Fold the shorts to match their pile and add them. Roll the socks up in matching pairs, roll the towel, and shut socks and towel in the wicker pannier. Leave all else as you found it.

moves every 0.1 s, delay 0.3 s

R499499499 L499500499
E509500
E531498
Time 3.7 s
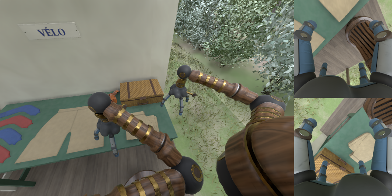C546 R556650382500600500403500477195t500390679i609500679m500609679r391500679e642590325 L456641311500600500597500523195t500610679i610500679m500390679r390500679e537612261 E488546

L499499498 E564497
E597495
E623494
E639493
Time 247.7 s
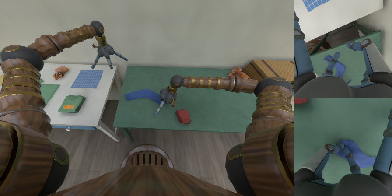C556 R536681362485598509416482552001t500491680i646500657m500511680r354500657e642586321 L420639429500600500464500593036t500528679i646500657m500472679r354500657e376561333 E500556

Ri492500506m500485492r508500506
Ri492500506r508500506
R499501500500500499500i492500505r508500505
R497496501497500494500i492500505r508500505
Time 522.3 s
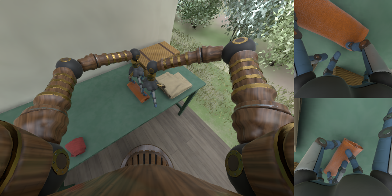C556 R503676378491600496409490460029t500475679i643500660m500524679r354500657e598559350 L475676416497600499408497461030t500525679i646500657m500476679r354500657e403582345 E500556

R523474507501505496500t500483500m500518500 L498488496500498499500t500518500m500481500
R528475508501505496500 L498490495t500518500m500481500
R532477509501505497500e516481490 L498492494500499499500t500513500m500485500
R533478509501505497500 L498494493501498499500
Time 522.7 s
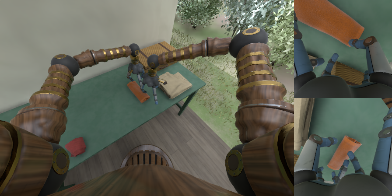C556 R507663379494600498407493464060t500459679i643500660m500539679r354500657e601549349 L475666415498600499409498459061t500541679i646500657m500461678r354500657e401577345 E500556

R532477508501506497500 L498495492501497499500e496497499
R530477506501506498500 L498496491500496499500
R528478505500507499500 L500497488500495499500
R528479505499507499500e516489488 L502498485500494500500
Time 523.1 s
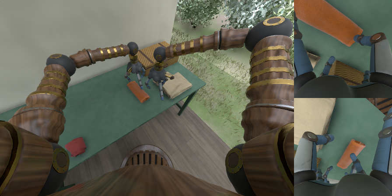C556 R518654383498600500405498470083t500448679i643500660m500551679r354500657e608540344 L474664414499600499410499457096t500558679i646500657m500443679r354500657e397576344 E500556

R529479505500507500500e516488487 L503498482500494500500
R530479504500507500500e517490486 L503497479499494500500
R531479502500508500500e517490485 L504498476499493500500
R531480502500508500500e517493485 L506498475500493500500
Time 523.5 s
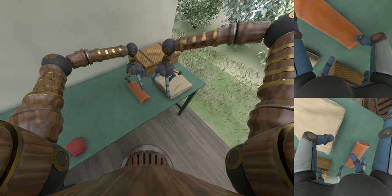C556 R532644387500600500402500481084t500448679i643500660m500552679r354500657e616534338 L474662409500600500413500450100t500559679i646500657m500440679r354500657e394575343 E500556

R531481502500507499500e521505486 L506498473500494500500
R529483501500506500500e521510487 L506499474499494500500
R518490500500504500500e512507493 L504499483
R506496500
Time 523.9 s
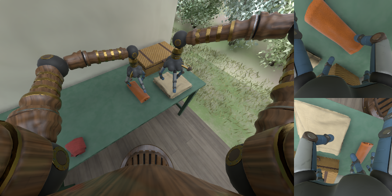C556 R546635389500600501400500492084t500448679i643500660m500552679r354500657e625528330 L476662399500600500419500442100t500559679i646500657m500440679r354500657e390575341 E500556

L499500499
hold
hold
hold
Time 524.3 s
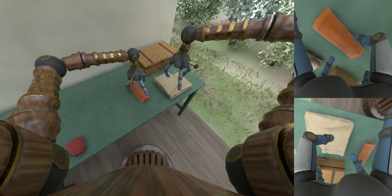C556 R554630390500600501400500498084t500448679i643500660m500552679r354500657e632530326 L478661392500600500422500437100t500559679i646500657m500440679r354500657e388575340 E500556

hold
R499498498
hold
hold
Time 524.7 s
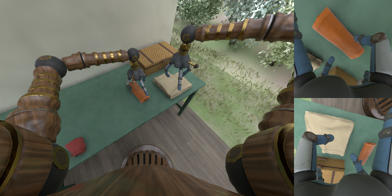C556 R554630390500600501400500498084t500448679i643500660m500552679r354500657e632530326 L478662392500600499422499437100t500559679i646500657m500440679r354500657e389576340 E500556

hold
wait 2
L499499499 B500499500
B500499501
L499499498 B501498501
